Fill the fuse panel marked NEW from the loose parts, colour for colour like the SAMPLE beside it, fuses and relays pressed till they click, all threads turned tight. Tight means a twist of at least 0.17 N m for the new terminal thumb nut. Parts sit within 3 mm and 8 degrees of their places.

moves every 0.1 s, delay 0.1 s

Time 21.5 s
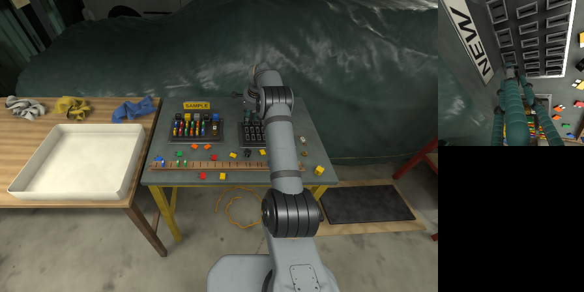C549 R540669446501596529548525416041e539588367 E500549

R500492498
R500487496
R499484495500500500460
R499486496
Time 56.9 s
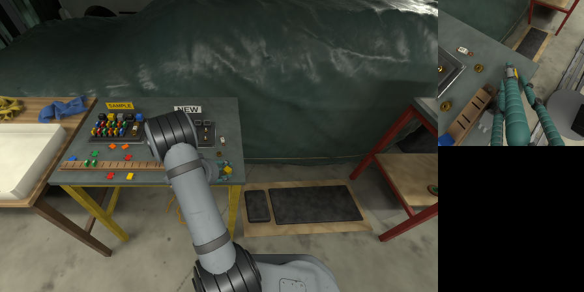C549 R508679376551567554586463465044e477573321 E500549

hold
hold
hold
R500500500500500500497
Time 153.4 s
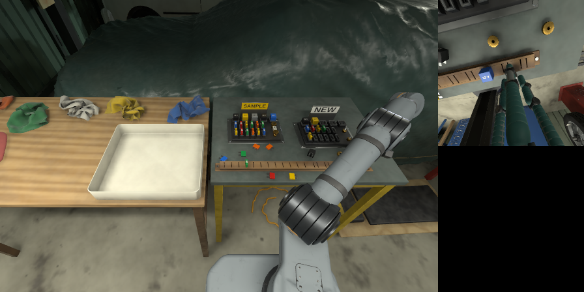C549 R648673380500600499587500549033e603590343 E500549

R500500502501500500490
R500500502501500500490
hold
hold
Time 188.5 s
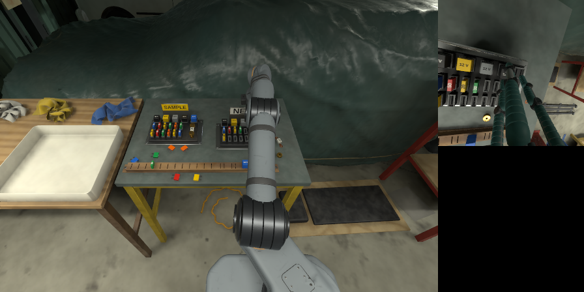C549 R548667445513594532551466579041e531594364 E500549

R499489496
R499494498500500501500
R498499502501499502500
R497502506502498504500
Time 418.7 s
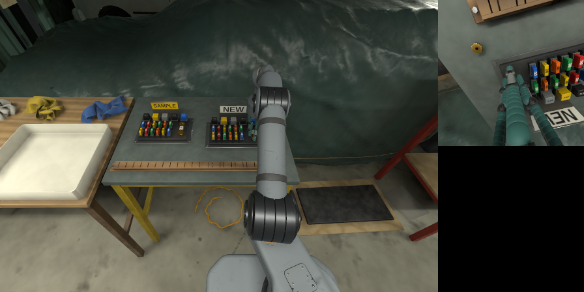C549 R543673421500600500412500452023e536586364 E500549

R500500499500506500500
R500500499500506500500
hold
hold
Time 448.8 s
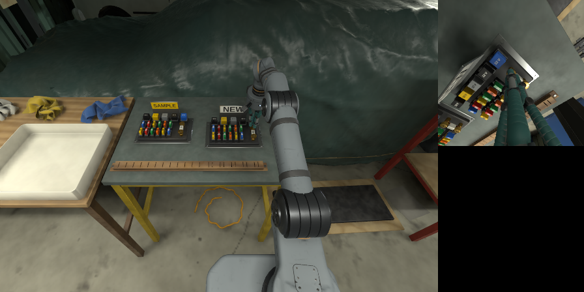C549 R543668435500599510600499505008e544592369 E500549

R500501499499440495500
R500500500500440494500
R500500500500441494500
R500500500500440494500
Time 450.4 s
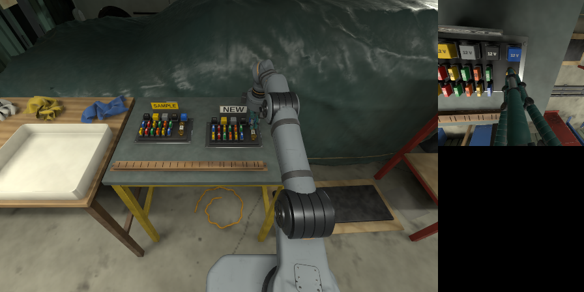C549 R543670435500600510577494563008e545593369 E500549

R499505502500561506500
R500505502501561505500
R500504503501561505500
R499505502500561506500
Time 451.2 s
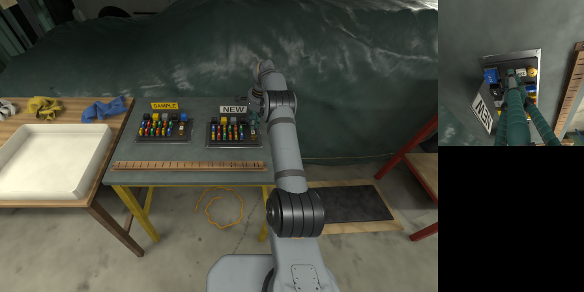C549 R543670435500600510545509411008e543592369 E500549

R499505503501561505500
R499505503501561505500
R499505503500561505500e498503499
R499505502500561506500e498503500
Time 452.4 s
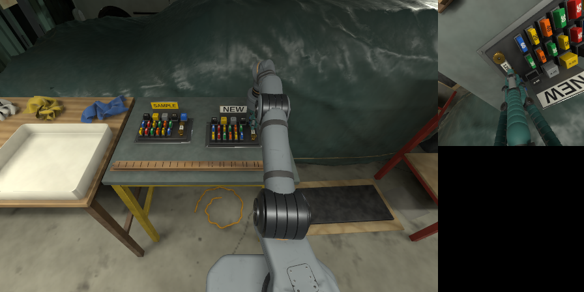C549 R543670435500600510401501485008e539594369 E500549

R500495502501476498500
R501497500501453496500
R500498499500443495500
R500500501500441494500
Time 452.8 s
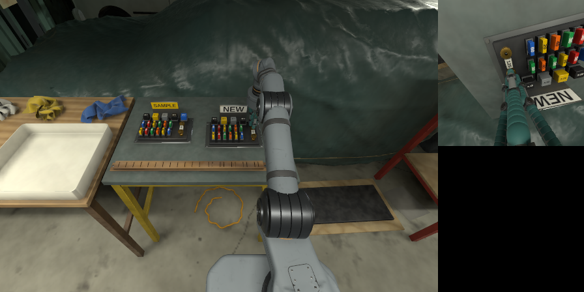C549 R543668435500599510418506442008e540593369 E500549

R500501501500440494500
R500500500500439495500
R500499500500440495500
R501500500500441495500
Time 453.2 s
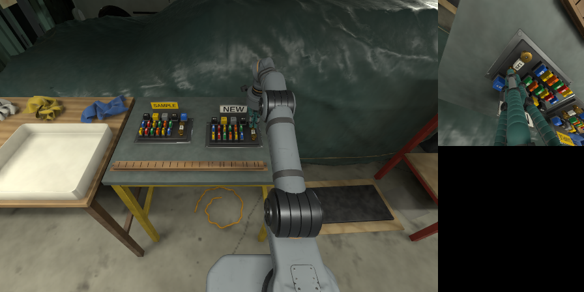C549 R543668435500599510494510401008e542592369 E500549

R500500500500440495500
R500500500500440495500
R500500500500439495500
R500500500500440494500
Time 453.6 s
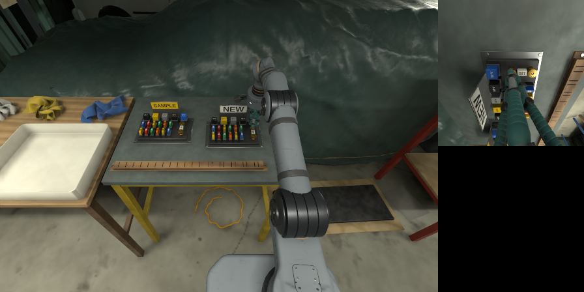C549 R543668435500599510574507433008e544591369 E500549

R500500500500440494500
R500500500500440494500
R500500500499441495500
R500501500499440495500
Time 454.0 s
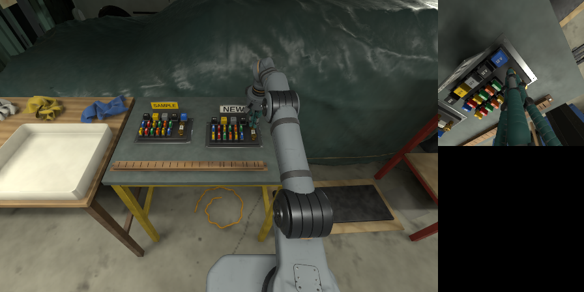C549 R543668435500599511599498516008e544592368 E500549

R500501499500440494500
R500500499500440494500
R500499500500440495500
R500501500499440495500
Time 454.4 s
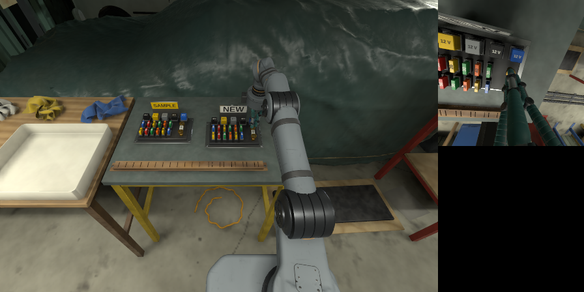C549 R543668435500599510549491587008e545592369 E500549

R500501500500440494500
R500501499500445495500
R500504499500465497500
R501509501500491499500
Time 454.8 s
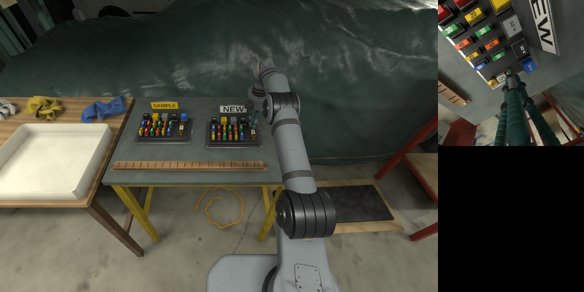C549 R543669435500599510469490595008e545593369 E500549

R500508501500523502500
R500505500500547504500
R499505501500559505500e500502500
R498505501500562506500
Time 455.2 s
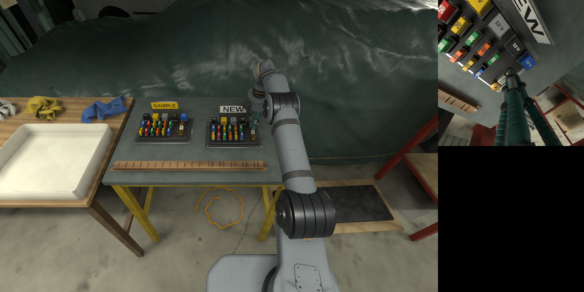C549 R543670435500599510509490599008e545593369 E500549

R499505501500561506500
R499505502500560506500
R499505502500561506500
R499505502500561506500
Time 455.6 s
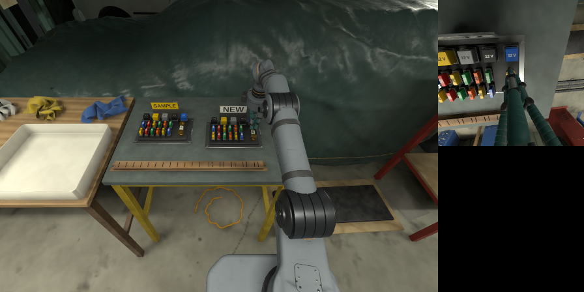C549 R543670435500600510583494555008e545593369 E500549

R499505503500562506500
R499505503500561505500
R499505503501561505500
R498505502501561506500e502498500
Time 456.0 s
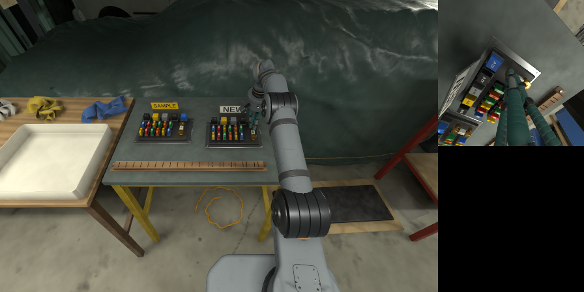C549 R544670435500600510595503469008e544593370 E500549

R499505502500561506500e501502500
R499505502500561506500
R499505502500561505500
R498505503500561505500
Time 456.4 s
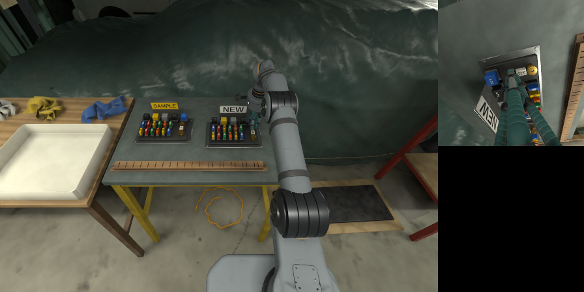C549 R543671435500600510535509407008e544592369 E500549

R499505503501561506500
R499505503501561506500
R499505502500561505500
R498505502500561505500
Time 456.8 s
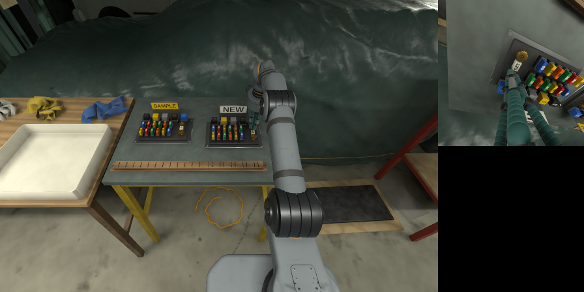C549 R544670435500599510449509414008e542591369 E500549

R498505502500561506500
R498505502500557505500
R498505502500537503500
hold
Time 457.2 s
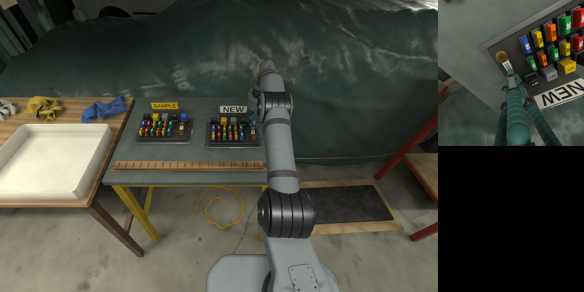C549 R543671435500600510402502480008e540593369 E500549

R499505503500503500500
hold
hold
R499499502
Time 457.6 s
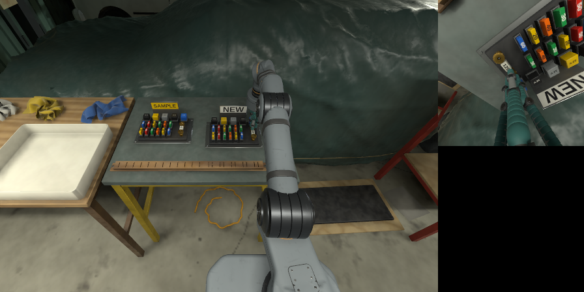C549 R543671435500600510401502485008e540594369 E500549

R499495502500496500500
R500494502500476498500
R501496500501453496500
R500499500501442495500
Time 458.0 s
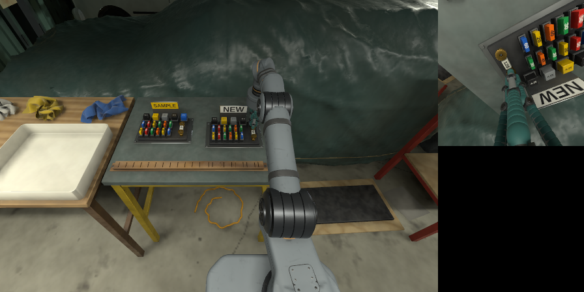C549 R543669435500600510408504462008e541593369 E500549

R499500500500440495500
R500500501500440494500
R501500500500440494500
R500500500500440495500
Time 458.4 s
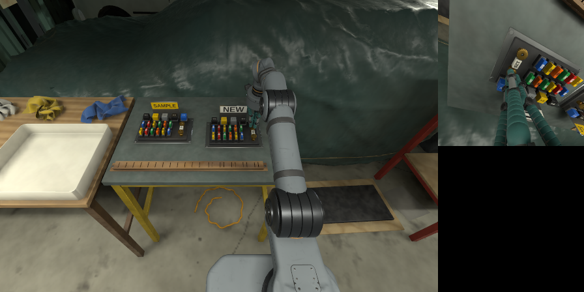C549 R543669435501599510472510404008e542591368 E500549

R500500500500440495500
R500500500500440495500
R500500500499441495500
R500500500500440494500
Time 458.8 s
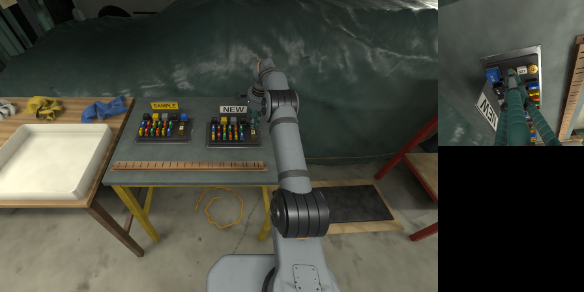C549 R543669435500599510558509419008e544591368 E500549

R500501500500440494500
R500500499500440495500
R500500500499440495500
R500500500500440494500
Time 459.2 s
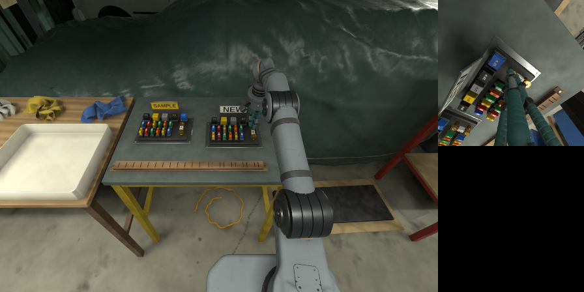C549 R543669435500599510600501494008e545592369 E500549

R499501500500440494500
R500500499500441495500
R500500499499440495500
R500500500500440494500
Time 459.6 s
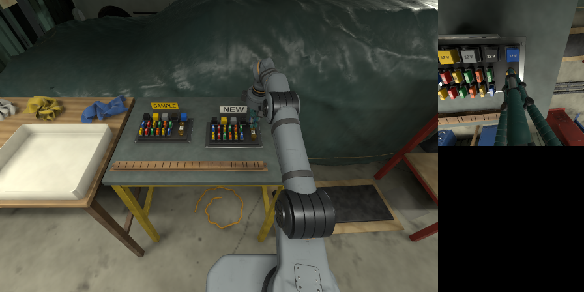C549 R543669435500599510567493573008e545592369 E500549

R500501500500440494500
R500500500500440494500
R501501500500444495500
R500505500500465497500
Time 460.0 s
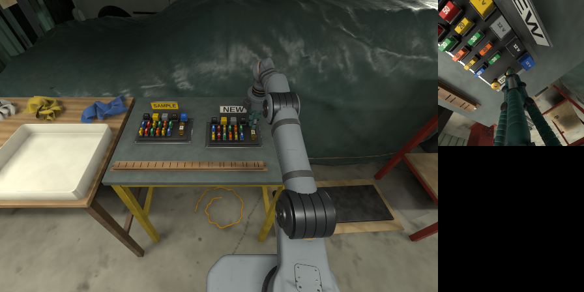C549 R543669435500599510485490598008e545593369 E500549

R500509500500491499500
R499507500500523502500
R500505500500547504500e501504501
R499505501499559506500
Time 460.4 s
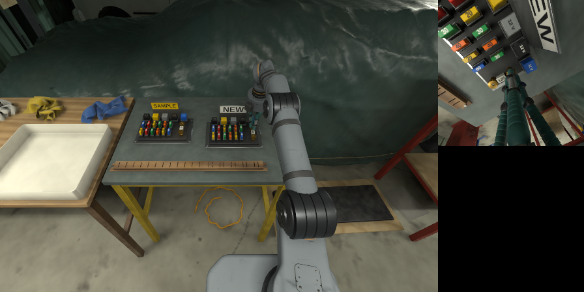C549 R544671435500599511488489599008e546593369 E500549

R499505501500561506500
R499504501500561506500
R499505502500561506500
R499504502500561506500
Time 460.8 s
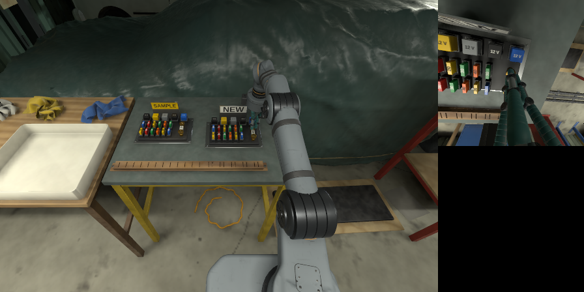C549 R544671435500599510569493572008e546593369 E500549

R499504502500561505500
R499504502500561506500e502503500
R499505502500561506500
R499505502500562506500
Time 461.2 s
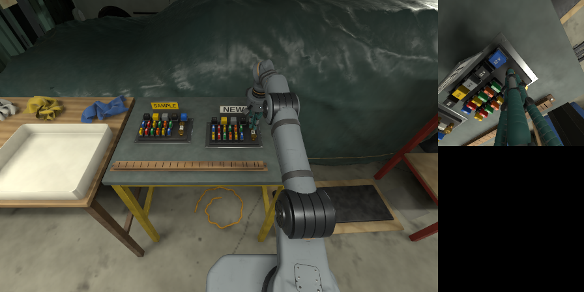C549 R544671435500600510600501491008e545594369 E500549

R498505502500561506500
R498505502501561505500
R499504503501561505500
R499504503500561506500
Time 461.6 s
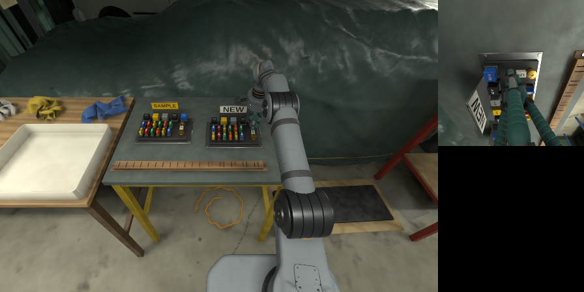C549 R543671435500599510555508417008e545593369 E500549

R500505503500561506500
R500505503500561505500
R500505502500561505500
R499505502500561505500
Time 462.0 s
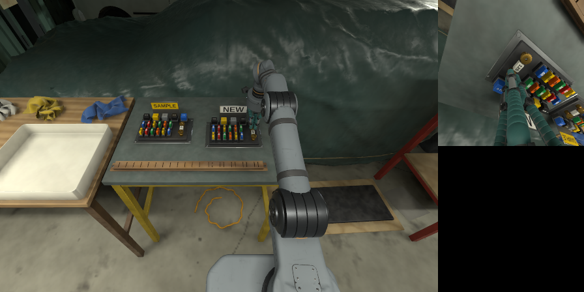C549 R543671435500600510469509405008e544593370 E500549

R499505502500561505500
R499505502500561505500
R498505502500557505500
R498505502500536503500e499500499
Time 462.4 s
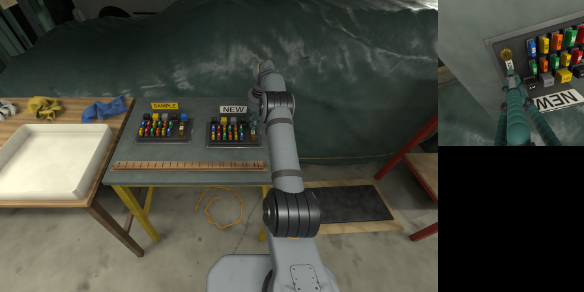C549 R544671435500600510407503464008e542593370 E500549

R499505502501514501500
hold
hold
R500499502
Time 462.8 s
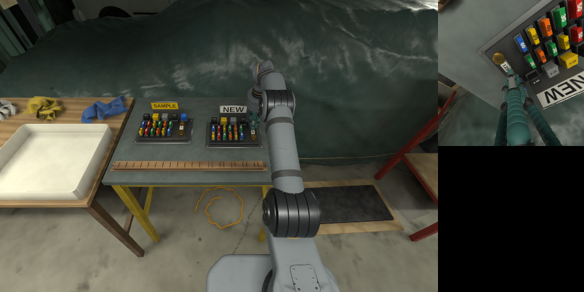C549 R543671435500599510401502485008e542591369 E500549

R500495503500496500500
R500494502500476498500
R500497500500454496500
R500499500500442495500
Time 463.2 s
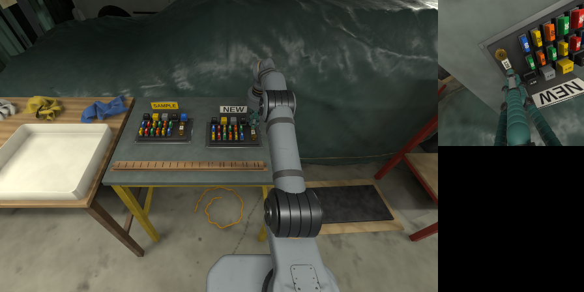C549 R543669435500599510408504462008e542591369 E500549

R501500500500440494500
R500501500500440494500
R500500500500440495500
R500500500500440495500
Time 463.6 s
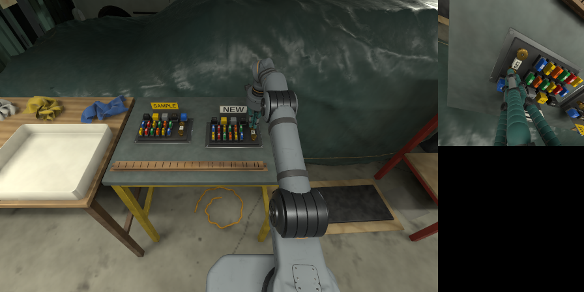C549 R543669435500599510472510404008e543592369 E500549

R500500500500440495500
R500500500500441495500
R500500500500440494500
R500500500500440494500
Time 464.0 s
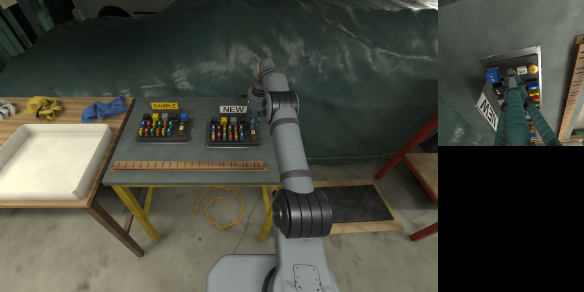C549 R543669435500599510557508418008e544592369 E500549

R500500500500439495500
R500500500500440495500
R500501500500441494500
R500501500500441494500
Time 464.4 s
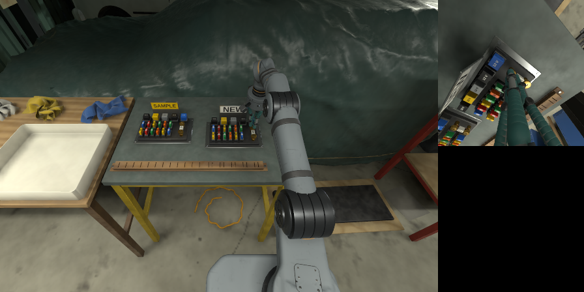C549 R543669435500599511600501494008e545592368 E500549

R500500500499440494500
R500500500499440495500
R500500499500440495500
R500500499500441494500
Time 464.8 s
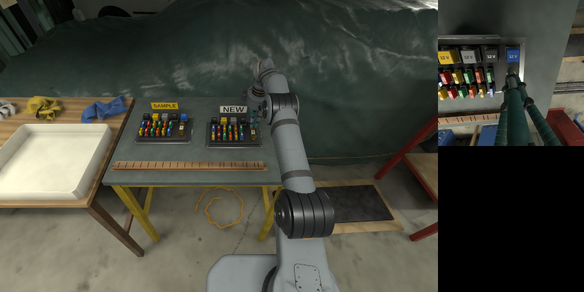C549 R543669435500599510567493574008e545594369 E500549

R500500500500440494500
R499500500500440494500
R500501500500444495500
R501505500500465497500
